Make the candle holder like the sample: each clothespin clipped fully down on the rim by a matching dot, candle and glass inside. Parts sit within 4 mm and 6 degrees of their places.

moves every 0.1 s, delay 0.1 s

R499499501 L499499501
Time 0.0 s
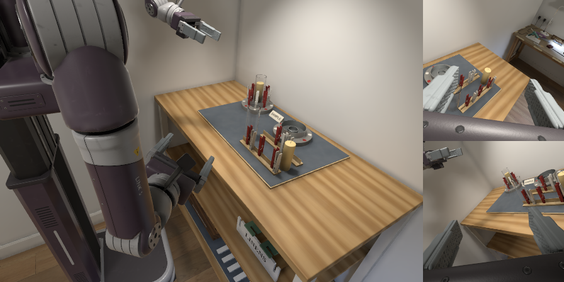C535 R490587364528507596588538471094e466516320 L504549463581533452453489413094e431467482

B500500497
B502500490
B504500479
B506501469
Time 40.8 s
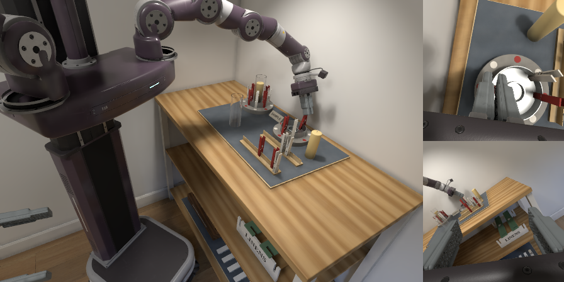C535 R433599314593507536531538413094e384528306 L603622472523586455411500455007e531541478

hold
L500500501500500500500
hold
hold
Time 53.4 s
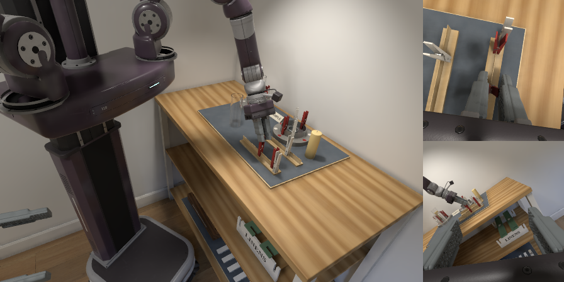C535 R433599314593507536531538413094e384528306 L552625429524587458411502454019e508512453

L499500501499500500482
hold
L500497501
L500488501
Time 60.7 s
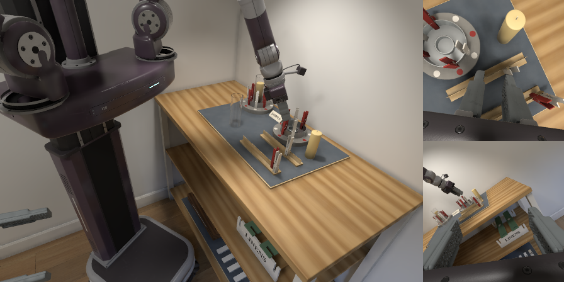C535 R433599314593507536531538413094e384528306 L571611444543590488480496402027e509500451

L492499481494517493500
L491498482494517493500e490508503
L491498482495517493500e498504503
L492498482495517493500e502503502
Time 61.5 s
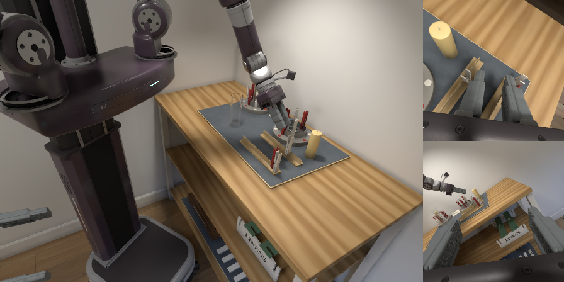C535 R433599314593507536531538413094e384528306 L565609426546576453434493425027e503506453

L490499482495517494500
L490502483495517493500
L490507483494516493500
L492512487495512495500
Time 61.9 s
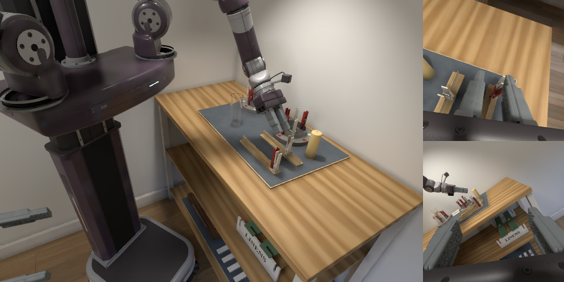C535 R433599314593507536531538413094e384528306 L561610418539568438417497444027e505510453

L495516492497508497500
L497514497499504498500
hold
L500500501500500500500
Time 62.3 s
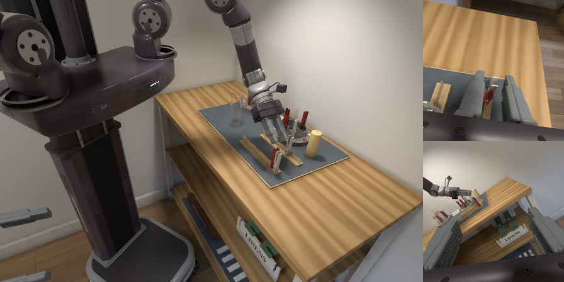C535 R433599314593507536531538413094e384528306 L559616414534563430410500456027e507518453

hold
hold
L500504501
L500511502500499500500
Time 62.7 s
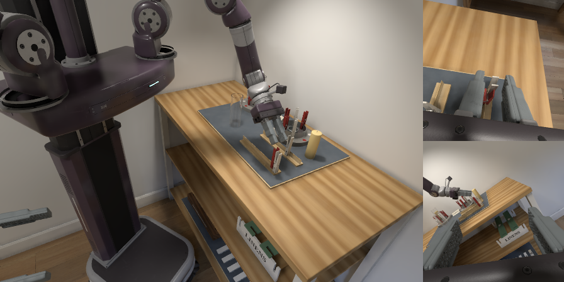C535 R433599314593507536531538413094e384528306 L559616414534563430410500456027e508518453

L500514502
L500513502500499500500
L500508501
hold
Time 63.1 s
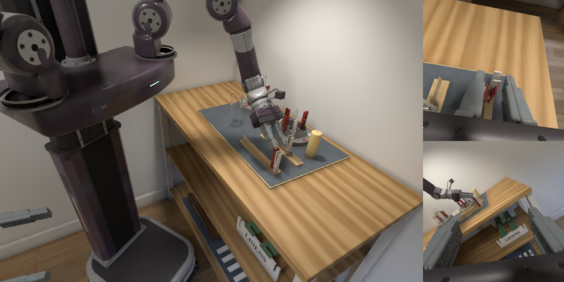C535 R433599314593507536531538413094e384528306 L559621414535563430411500455027e509523454

hold
L500499501500500500492
hold
hold
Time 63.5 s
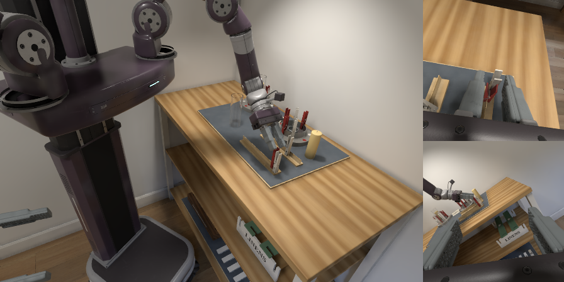C535 R433599314593507536531538413094e384528306 L559622414535563431411499455026e509523453

hold
L500499501500500500481
hold
hold
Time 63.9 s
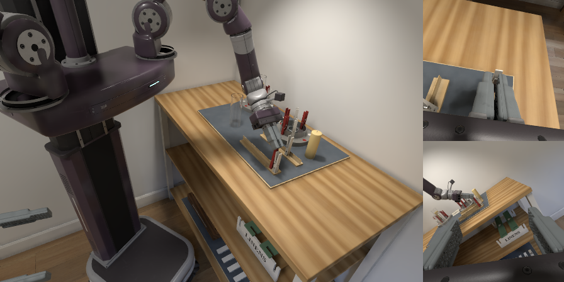C535 R433599314593507536531538413094e384528306 L559622414535563431411499455005e509523453

L500493501
L500481501
L500467502500499500500
L501455502500498500500
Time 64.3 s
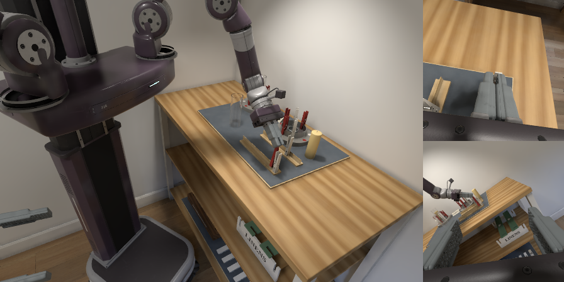C535 R433599314593507536531538413094e384528306 L559619414535563431411500455005e508520453

L505451506501495502500
L511453511502490503500
L516464516502486504500
L518480518503483504500
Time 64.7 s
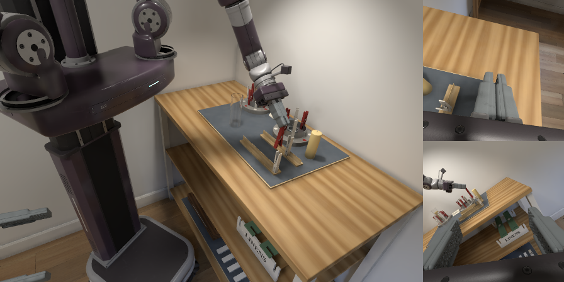C535 R433599314593507536531538413094e384528306 L562599417540565435415499447005e501504453

L519492519503482504500
L520498520503481504500
L519500520503481505500
L519501521504481505500
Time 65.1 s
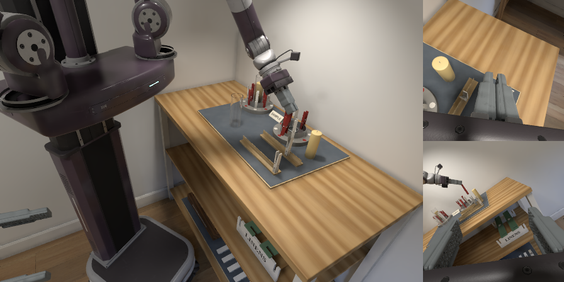C535 R433599314593507536531538413094e384528306 L569594425550570449432496427005e499498453

L518501521504482504500
L518501520504482504500
L518500520504481504500
L517500520504481504500
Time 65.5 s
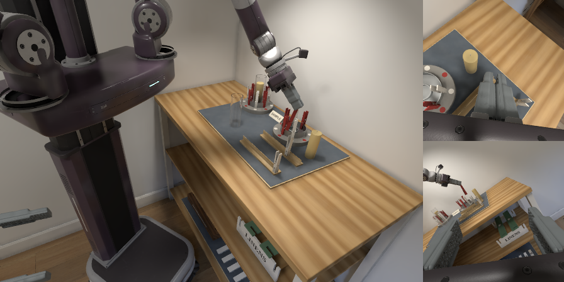C535 R433599314593507536531538413094e384528306 L577594434556576467454495411005e501496452

L517500521503481504500
L517501521503481504500
L517501520503481503500
L516500519503481500500
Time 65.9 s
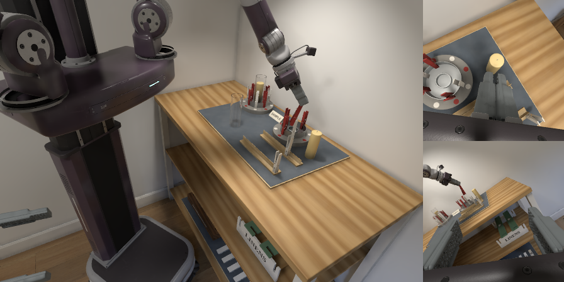C535 R433599314593507536531538413094e384528306 L583595442558580486481497402005e505495451

L516499518503482497500
L514498517503482494500
L513498515502483492500
L512498514502483490500
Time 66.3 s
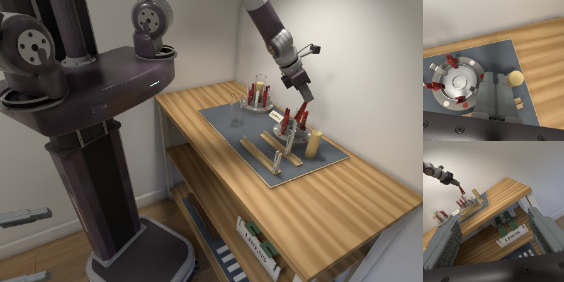C535 R433599314593507536531538413094e384528306 L590595450561579505507501400005e504501450

L511501514502484490500
L512506514502484489500
L512517513502485490500
L509532511501487491500e516532493
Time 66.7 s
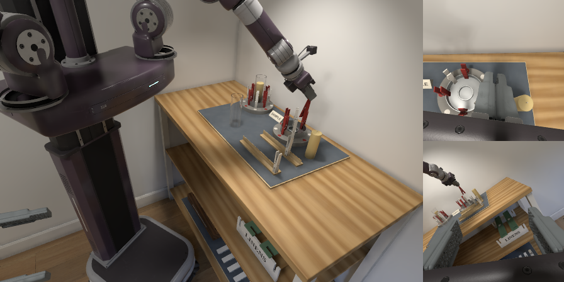C535 R433599314593507536531538413094e384528306 L594596456568570523532501405005e501512448

L506536507501492494500
L502531503501496497500e512524496
L500518501
L498508501
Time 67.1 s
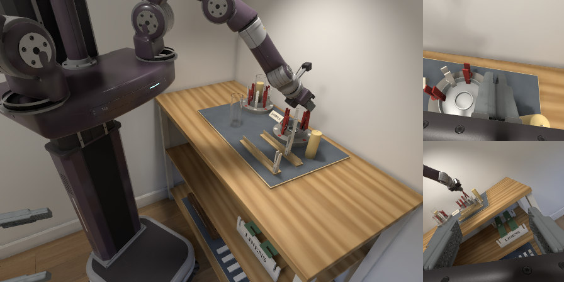C535 R434599314593507536531538413094e384528306 L597609459569563534544500410005e508524445

hold
hold
L500500500
L500505500
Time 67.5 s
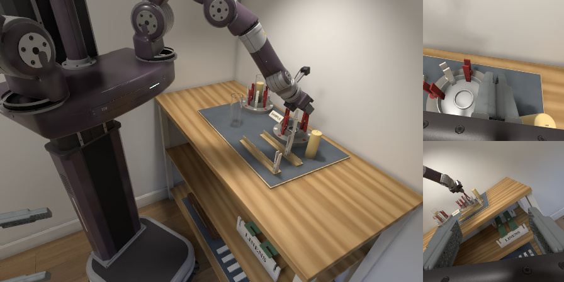C535 R433599314593507536531538413094e384528306 L597611459570563535544500410005e508525445

L499511500500499500500
L499514501e506508498
L500513501e508506498
L499512501e508505499
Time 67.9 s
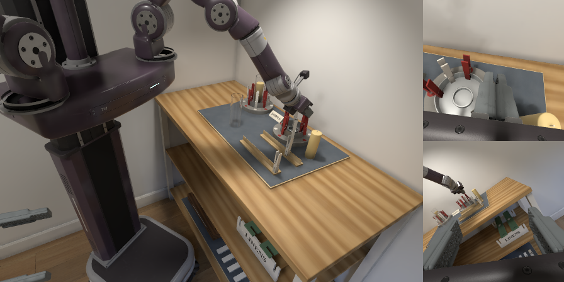C535 R433599314593507536531538413094e384528306 L597615459569563535545500411005e510528445

L499511500e506505499
L499506501
hold
L499501501
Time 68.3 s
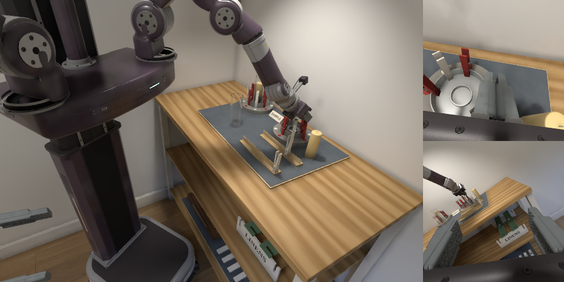C535 R433599314593507536531538413094e384528306 L597619459569563535545500411005e512530444

hold
L500501501499500500522
hold
hold
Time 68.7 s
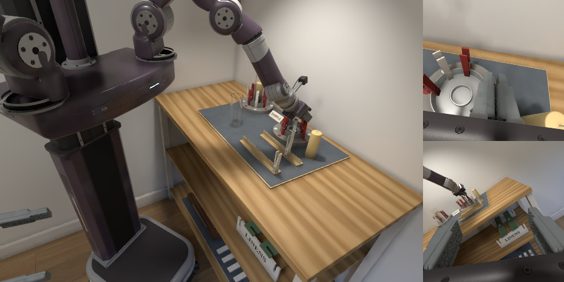C535 R433599314593507536531538413094e384528306 L597619459569563535545500411022e512530444

hold
L499497501
L498489499
L496481496500500502500
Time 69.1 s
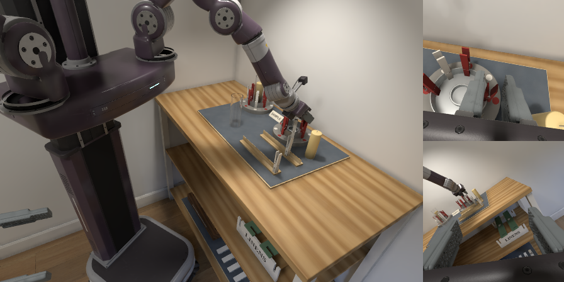C535 R433599314593507536531538413094e384528306 L597619459569563535545499411027e512530445

L488476488498500506503
L479476478496500509505
L471485468494500512500
L467496463493500515500
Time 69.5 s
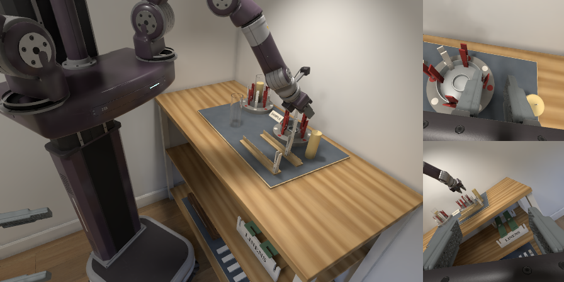C535 R433599314593507536531538413094e384528306 L591609452564570532545500411032e510518442

L468507464494500515500
L472514469495500513500
L481518479496500509500
L490518490497500505503
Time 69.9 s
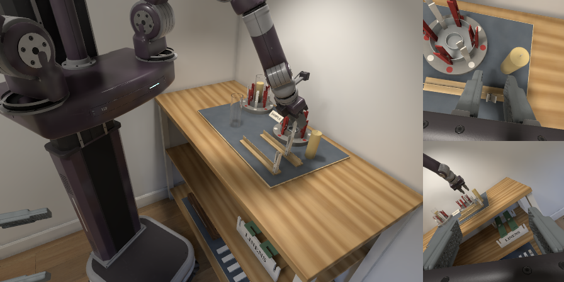C535 R433599314593507536531539413094e384528306 L579613436549583525545500411032e512508435

L496511497
L498504500499500501500
hold
hold
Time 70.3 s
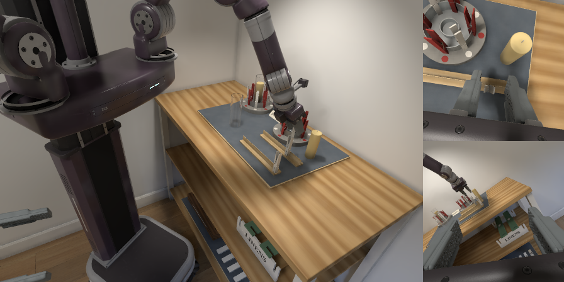C535 R433599314593507536531538413094e384528306 L578617434547585523545500411035e513511433

hold
hold
L500505502
L499510503500500501500
L499512503
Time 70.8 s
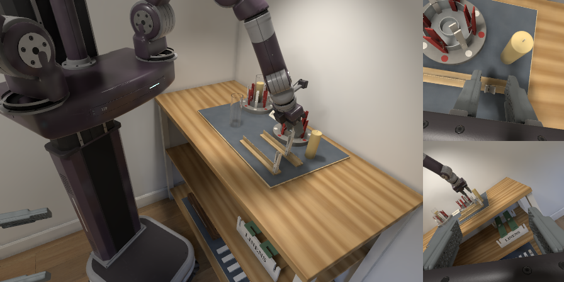C535 R433599314593507536531538413094e384528306 L578618435547585523545500411035e513511433

L500511502
L500511501
L499509501
L499505501
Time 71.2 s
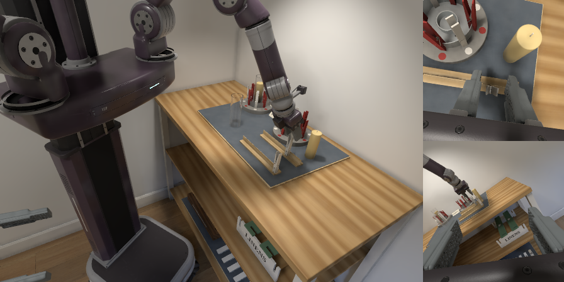C535 R433599314593507536531538413094e384528306 L578624435546586523545500411035e515516433

hold
hold
L500499501500500500484
hold
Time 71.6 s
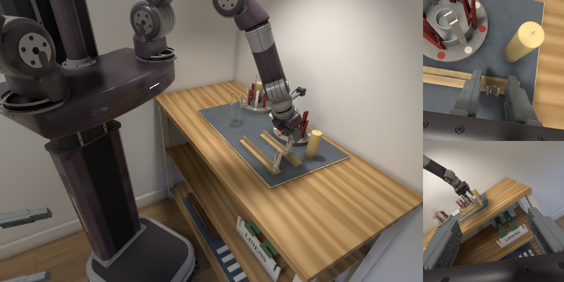C535 R433599314593507536531538413094e384528306 L578624435546586523545500411034e515517433

hold
hold
L500499501500500499481
hold
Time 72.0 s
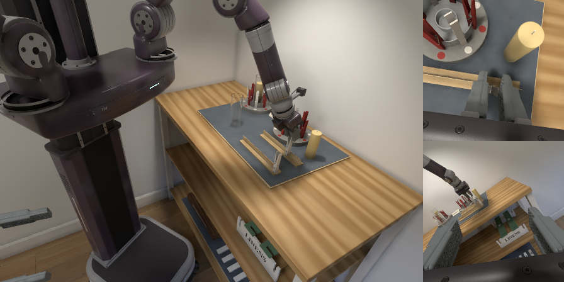C535 R433599314593507536531538413094e384528306 L578624435546586523545500411009e515517433

L499498501
L499489501
L500476502
L503462505500498500500
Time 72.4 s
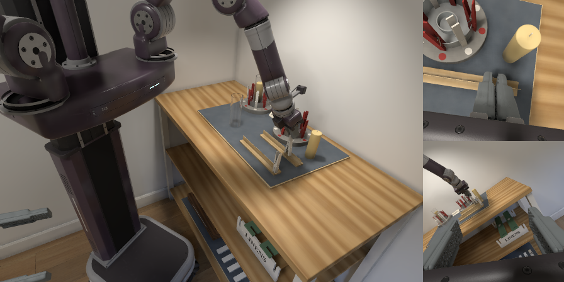C535 R433599314593507536531539413094e384528306 L578621435547585523545500411006e514515433

L505453509500495501500
L511455516500490501500
L518463523500485500500
L522476528500482500500
